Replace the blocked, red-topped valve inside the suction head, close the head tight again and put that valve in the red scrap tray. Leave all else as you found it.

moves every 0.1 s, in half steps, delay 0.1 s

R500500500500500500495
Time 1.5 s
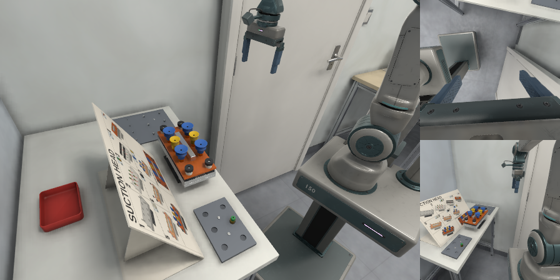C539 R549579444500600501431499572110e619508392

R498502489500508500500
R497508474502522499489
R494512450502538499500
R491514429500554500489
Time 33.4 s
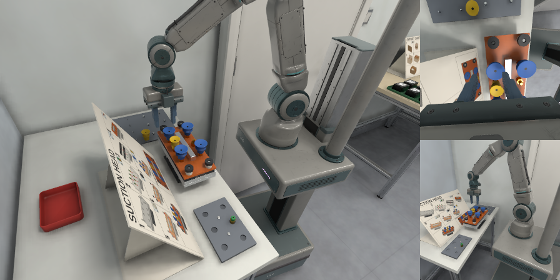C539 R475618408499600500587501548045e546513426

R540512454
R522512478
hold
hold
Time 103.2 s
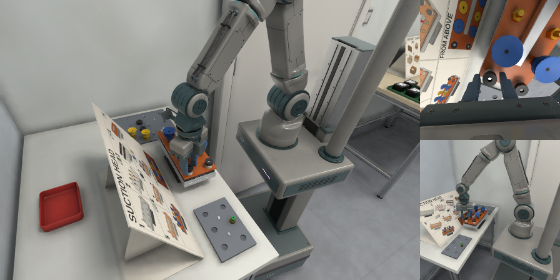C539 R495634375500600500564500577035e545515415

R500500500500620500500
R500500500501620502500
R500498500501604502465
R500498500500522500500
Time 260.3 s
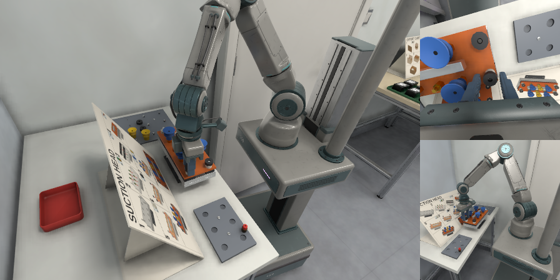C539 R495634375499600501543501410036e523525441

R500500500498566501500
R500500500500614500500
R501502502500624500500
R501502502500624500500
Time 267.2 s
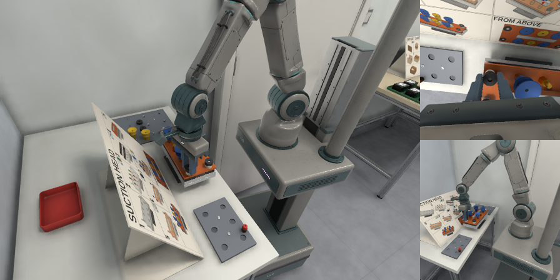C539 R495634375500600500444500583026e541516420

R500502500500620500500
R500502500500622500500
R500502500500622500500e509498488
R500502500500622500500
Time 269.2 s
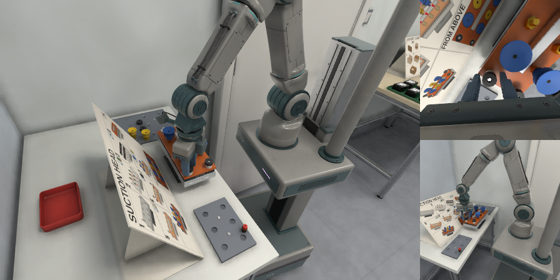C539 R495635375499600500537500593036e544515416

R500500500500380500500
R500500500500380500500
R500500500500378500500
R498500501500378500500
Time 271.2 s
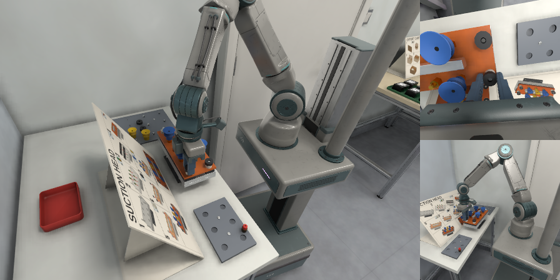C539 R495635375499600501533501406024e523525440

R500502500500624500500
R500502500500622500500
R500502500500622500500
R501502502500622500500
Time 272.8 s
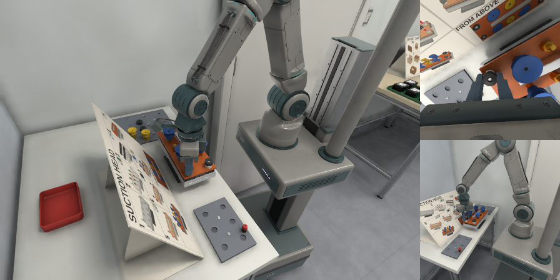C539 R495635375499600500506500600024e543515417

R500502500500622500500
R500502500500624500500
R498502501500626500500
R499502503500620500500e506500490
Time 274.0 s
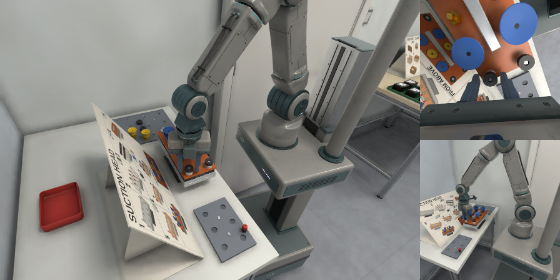C539 R495635375499600500600501509038e547515412

R501496502500496500500
R501472502500468500500
R497446506500436500500
R481426527500410500500
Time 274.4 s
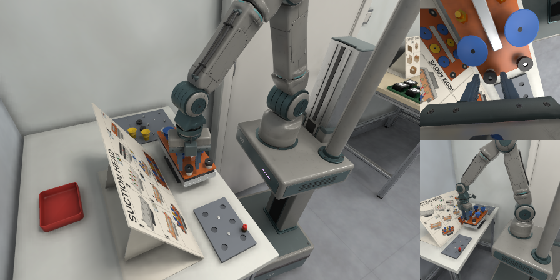C539 R495631375499600500597501523038e548515413

R464422553500398500500
R448436577500392500500
R441456590500392500500
R437476595502394499500
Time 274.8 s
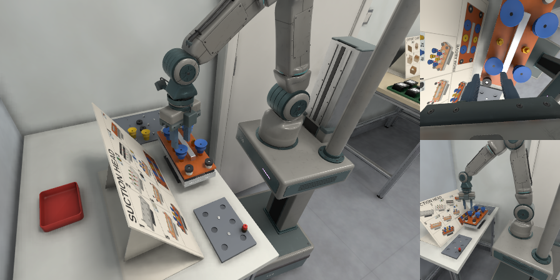C539 R487617388499600500556501583038e553511422

R435488598502394499500
R433498599502392499500
R432504602500390500500
R432512602500398500500
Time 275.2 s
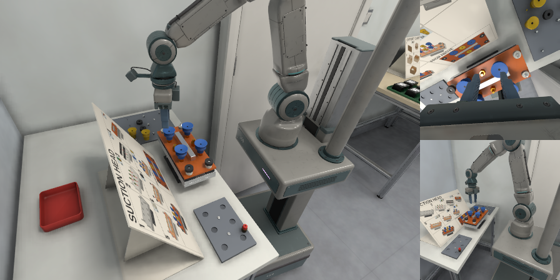C539 R473614408500600500482500598038e548512427

R432520602501414502500
R433528599501446502500
R433534599
R436544597502496499500
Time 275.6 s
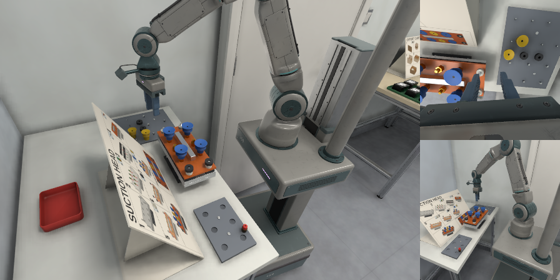C539 R459619430500600500436500577038e537517434

R439552594
R440560588501500502500
R443568584
R451578575
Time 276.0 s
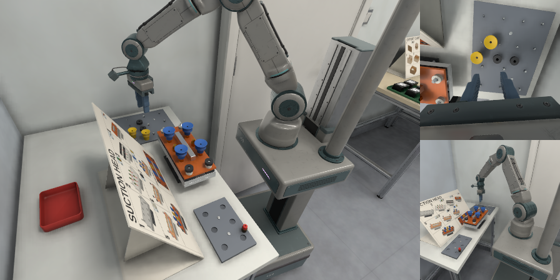C539 R446630449500600500435500576038e523526442

R457584565
R469572546
R479550528
R491526512
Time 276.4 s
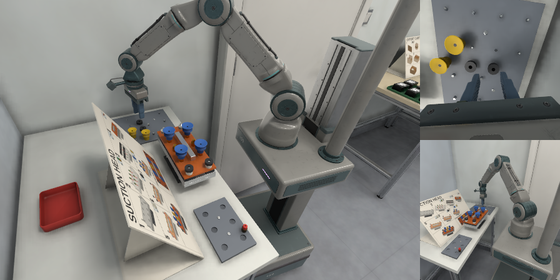C539 R437646461500600500435500576038e510538449

hold
hold
hold
hold
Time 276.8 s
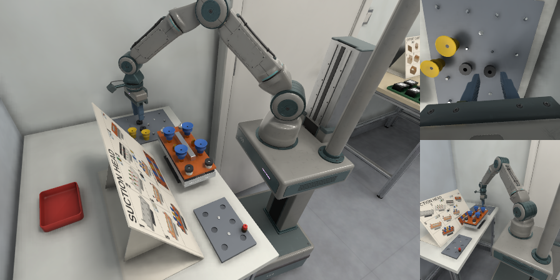C539 R437648462500600500435499576038e508540450

R500518500
R500534500
R500540500
R500532500
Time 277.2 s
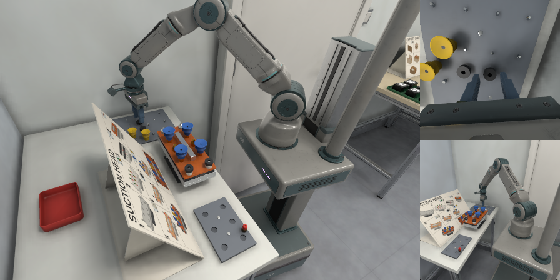C539 R437653462500600500435499576038e507541451

R500518500
R500506500
hold
R500500500500500500462
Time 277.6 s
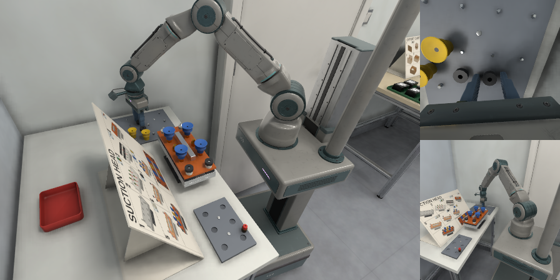C539 R437656462500600500435499576038e505544451

R500500500
hold
hold
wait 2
R502470496500482500500
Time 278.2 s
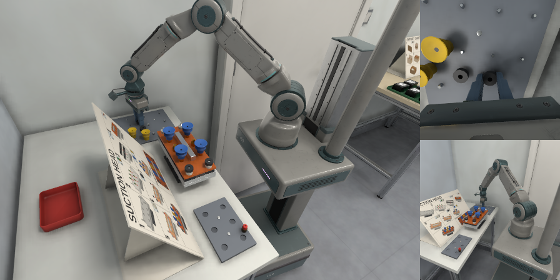C539 R437656462500600500435499576024e505544451

R508440491500458500500
R524418474500428500500
R540414454500402500500
R553418437500390500500
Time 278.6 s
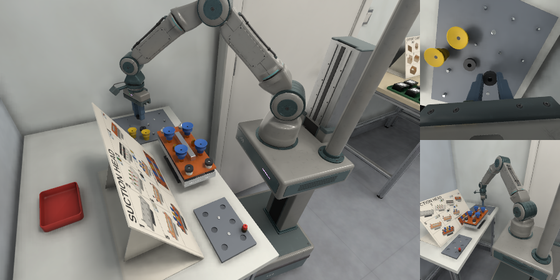C539 R439646460499600501416499554024e511537452

R562430427500388500500
R568444421499388498500
R570454418501388497500
R573468414500388500500
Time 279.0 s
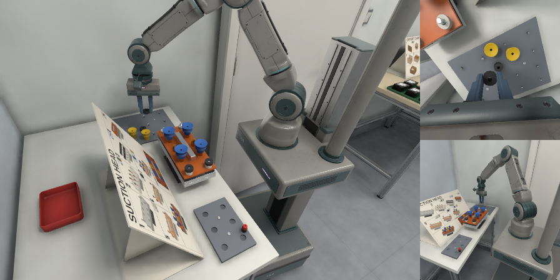C539 R451631445499600500403499477024e526525450

R573482414500388500500
R563500429499390498500
R546512448499396498500
R522512471499434498500
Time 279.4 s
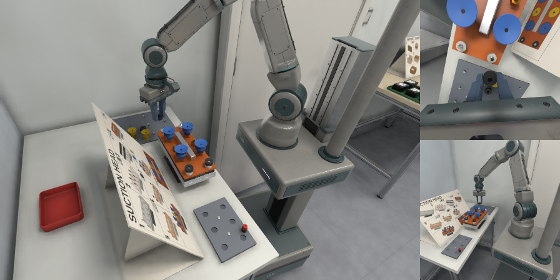C539 R466627428499600501451500413024e536518448

R508506491500476500500
hold
hold
R500508500
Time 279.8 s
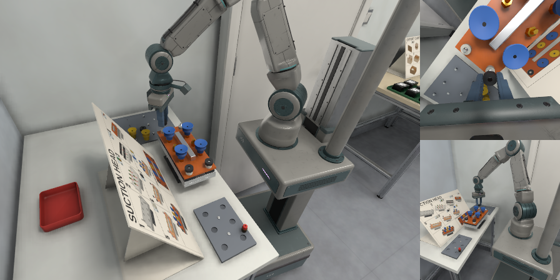C539 R469628425499600501478500402024e537518448

R499516498
R499520498
R499516498
R500516500
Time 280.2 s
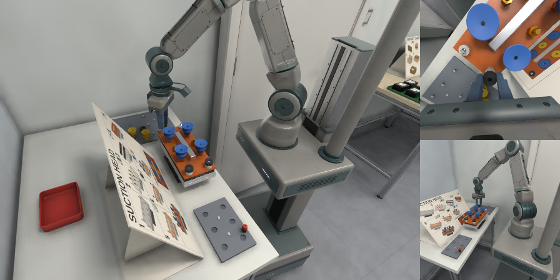C539 R469630425499600500478500403024e535519449

R500514500
R500508500
R500502500
R500502500500498500500
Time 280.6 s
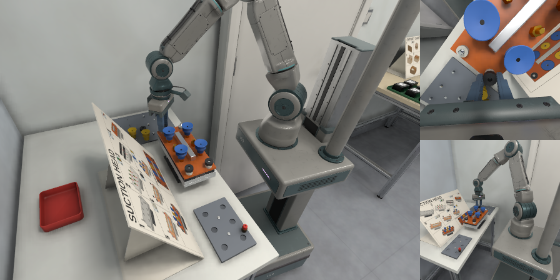C539 R469633425499600501478500403024e533520449

hold
hold
R500502500500550500500
R501502502500598500500
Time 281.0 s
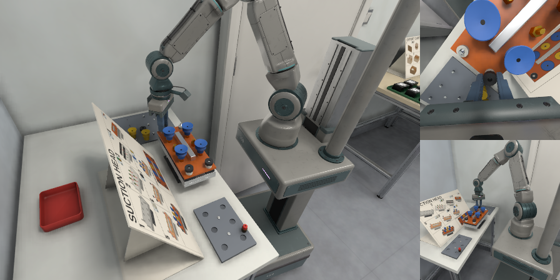C539 R469633425499600500475500403024e533520449

R501502502500620500500
R501502502500622500500
R501502502500622500500
R501502502500622500500
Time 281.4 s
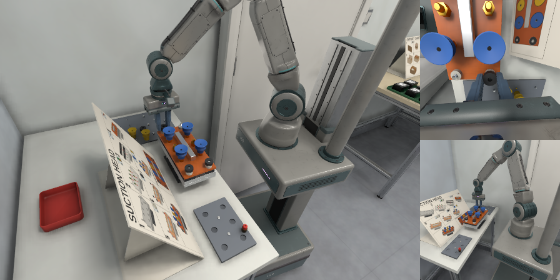C539 R469633425499600501410499456024e534519443

R501502502500622500500
R501502502500622500500
R501502502500622500500
R501502502500622500500
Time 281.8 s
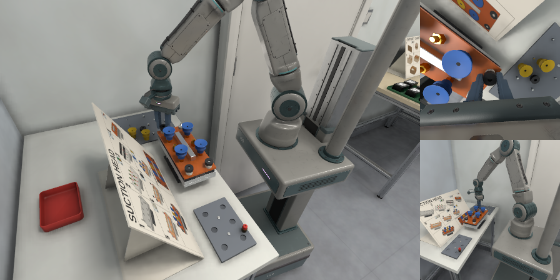C539 R469633425499600501409499541024e535518437

R501502502500622500500
R501502502500622500500
R501502502500620500500
R500502500500620500500
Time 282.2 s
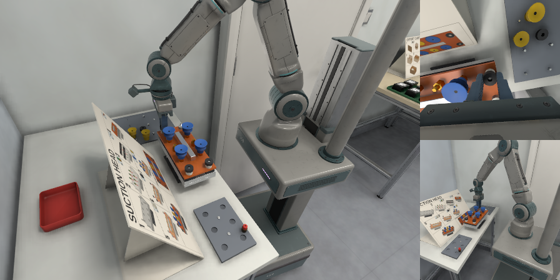C539 R469634424500600500475500597024e535517432

R500502500500622500500e500500484
R500502500500622500500
R501502502500622500500
R500502500500622500500
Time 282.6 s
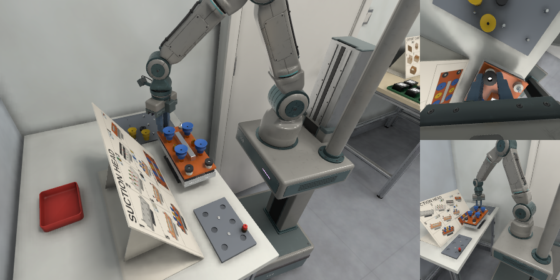C539 R469634424500600500558500581024e536517428

R500502500500622500500
R500502500500620500500
R500502500500620500500
R500502500500622500500
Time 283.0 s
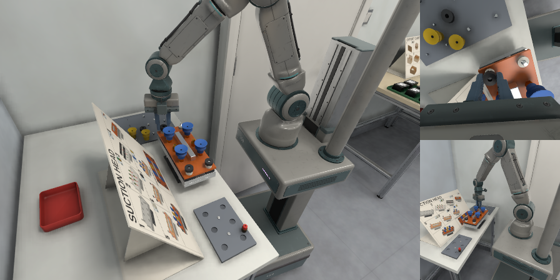C539 R469634424500600500600500507024e536518422

R500502500500622500500
R501502502500606500500
R501502502500524500500
R501502502500434500511
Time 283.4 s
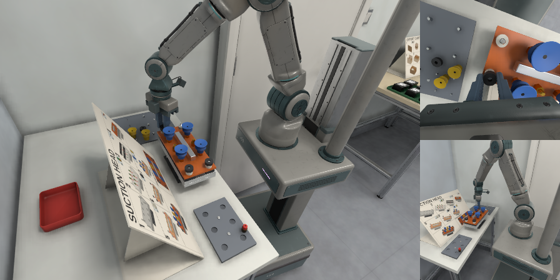C539 R469634424499600500576500435024e536519417

R501502502500386500500
R501502502500378500500
R500500500500378500500
R500498500500378500500
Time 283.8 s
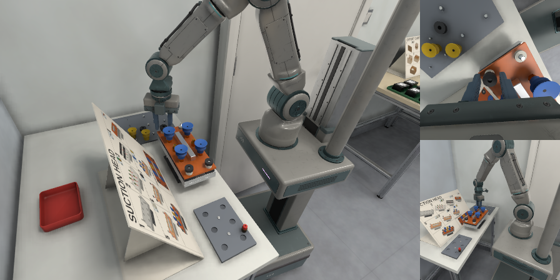C539 R469634424500600500600500508035e536518421

R500498500500378500500
R500500500500378500500
R500500500500380500500
R500500500500380500500
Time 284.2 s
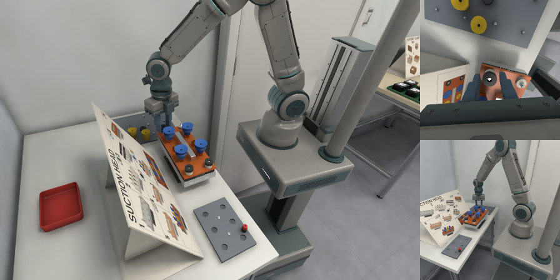C539 R469634424500600500557500582035e536518426

R500500500500378500500
R500500500500378500500
R500500500500380500500
R500500500500380500500
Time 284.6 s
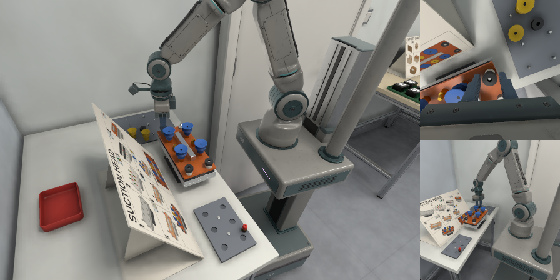C539 R469634424499600500472500596035e535517431

R500500500500378500500
R500500500500378500500
R500500500500380500500
R500500500500380500500
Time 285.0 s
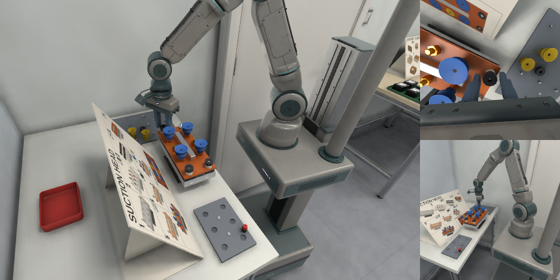C539 R469634424499600500408499540035e535518436

R500500500500378500500
R500500500500378500500e495506535
R500500500500380500500
R498500501500380500500
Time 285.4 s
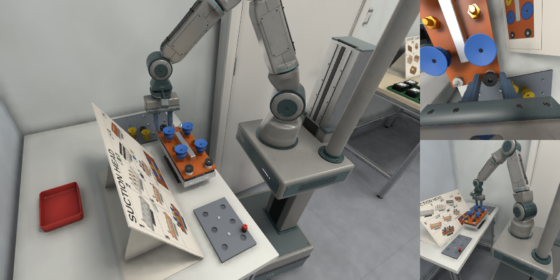C539 R469634424500600500411500454035e534519442

R500500500500378500500
R500500500500394500465
R500500500500478500500
R500500500500568500500
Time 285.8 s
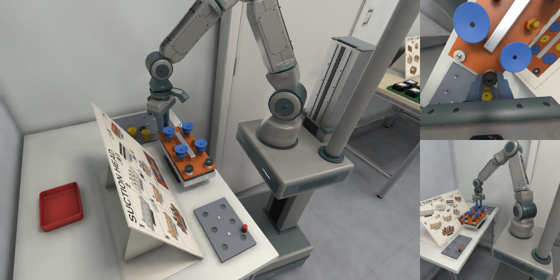C539 R469634424500600501468501405025e533520449

R500500500500614500500
R499500503500622500500
R499500503500622500500
R501500502501622502500
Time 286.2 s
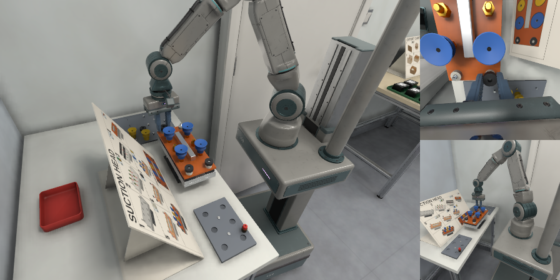C539 R469634424500600500410500456025e534519444

R501500502501622502500
R501500502500620500500
R500500500500620500500
R500500500500622500500
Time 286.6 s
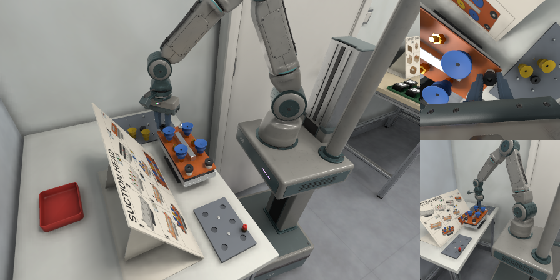C539 R469634425500600500409499541024e534518437

R500500500500622500500
R500500500500622500500
R501500502500620500500
R500500500500620500500
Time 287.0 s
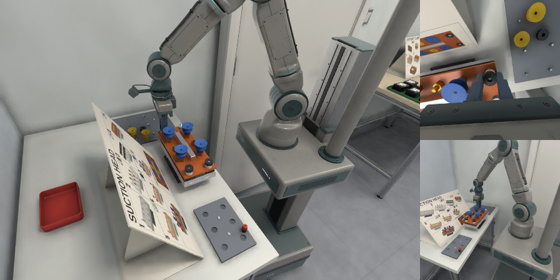C539 R469634424500600500475500597024e535518432

R500500500500622500500
R500500500500622500500
R500500500500620500500
R500500500500620500500
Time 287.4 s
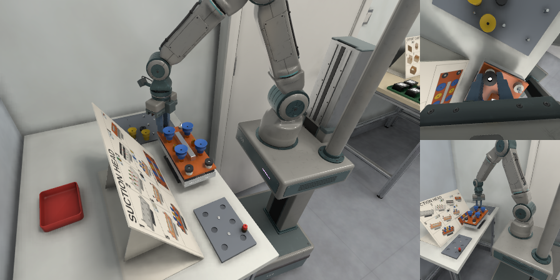C539 R469634424499600500559500581024e536518427

R500500500500622500500
R501500502500622500500
R501500502500622500500
R501500502500620500500e500502479
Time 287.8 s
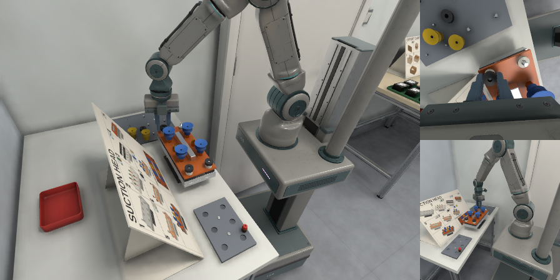C539 R469634424500600500600500506024e536518421

R501500502500620500500
R501500502500614500500
R501500502500572500500
R501500502500528500500
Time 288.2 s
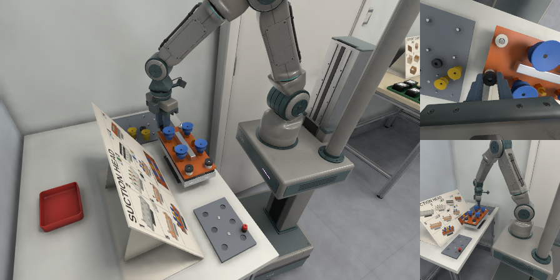C539 R469634424499600500572500431024e536519416

hold
hold
R501500502502450499511
R501500502502400499500
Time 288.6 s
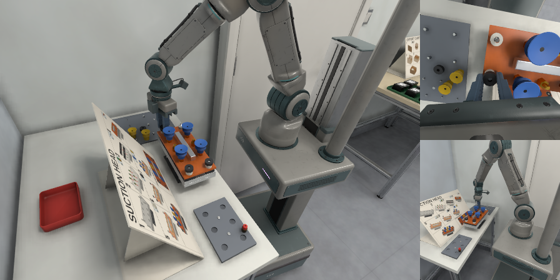C539 R469634424500600500570500429025e536519415

R499500503500378500500
R500500500500378500500
R501500497500378500500
R501500497500378500500
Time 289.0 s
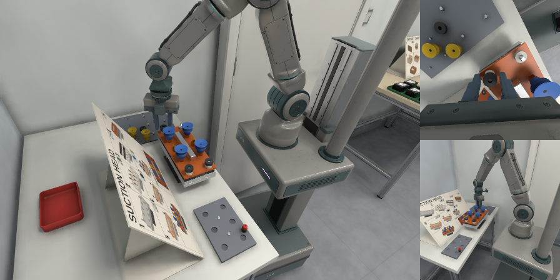C539 R469634424500600501600500508035e536518421

R500500500500378500500
R500500500500380500500
R500500500500380500500
R500500500499378498500
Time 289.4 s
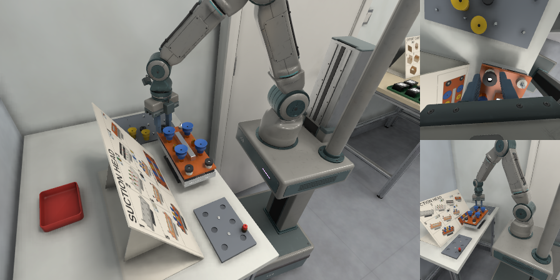C539 R469634424499600500557500582035e535517426

R501500502499378498500
R501500502500380500500
R500500500500380500500
R500500500500378500500
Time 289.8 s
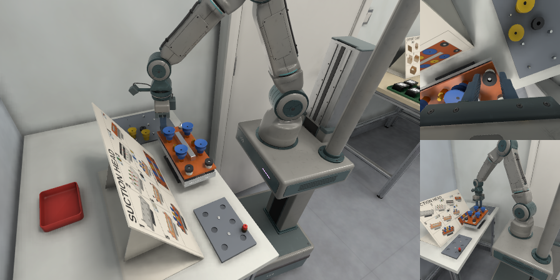C539 R469634424499600500473500596035e535517431

R498500501500378500500
R500498500500380500500
R500498500500380500500
R500500500500380500500
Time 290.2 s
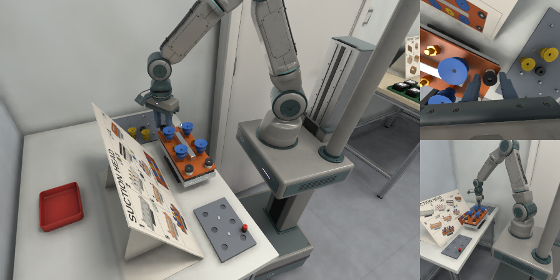C539 R469634424500600500408500540035e534518436

R500500500500378500500
R500500500500378500500
R500500500500380500500
R500500500500380500500
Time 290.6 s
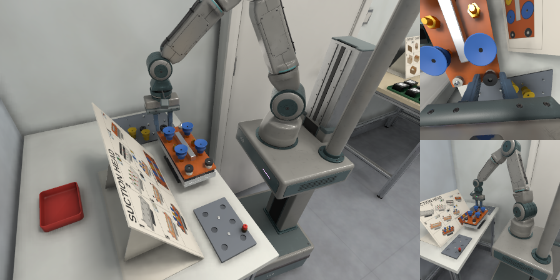C539 R469634425500600501411500454035e534518442

R500500500500378500500e495510540
R500500500500394500465
R498500501500478500500
R500500500500566500500
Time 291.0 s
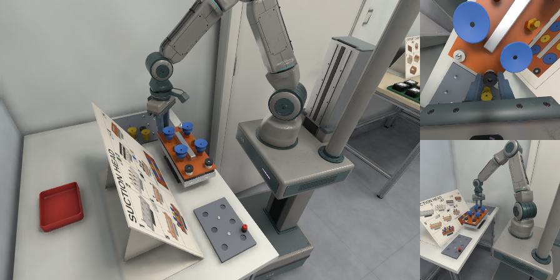C539 R469634424500600501468501405026e533520449

R501500502500614500500
R501500502500622500500
R501500502500622500500
R501500502500622500500
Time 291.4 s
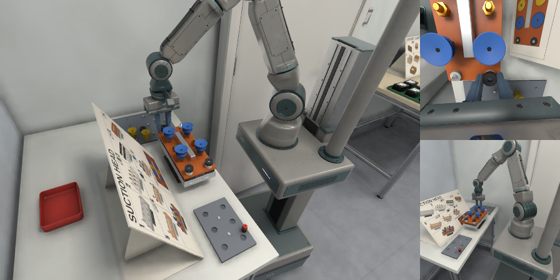C539 R469634424500600500410500456026e533519444

R501500502500622500500
R501500502500622500500
R501500502500622500500
R501500502500622500500
